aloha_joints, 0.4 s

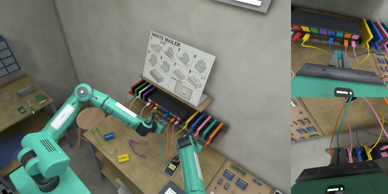R joints 125 49 -123 99 -101 54 -126, 726 -307 277, 65 1 -76, -1 100 0, 7. L joints 121 3 -120 90 59 -61 -78, 726 -74 274, 85 -2 -53, -3 -100 0, 15. Torso joints 531. Base. Camera 72 -541 1256, 52 50 -69, 69 -73 -1
[2.104, 0.049, -2.091, 1.566, 1.022, -1.066, -1.369, 0.13, 2.186, 0.854, -2.143, 1.733, -1.761, 0.942, -2.196, 0.06, 0.531, 0.000, 0.000, 0.000]

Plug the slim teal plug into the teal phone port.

[2.069, 0.034, -2.092, 1.459, 1.036, -1.023, -1.445, 0.00, 2.142, 0.805, -2.125, 1.629, -1.737, 0.915, -2.247, 0.00, 0.531, 0.000, 0.000, 0.000]
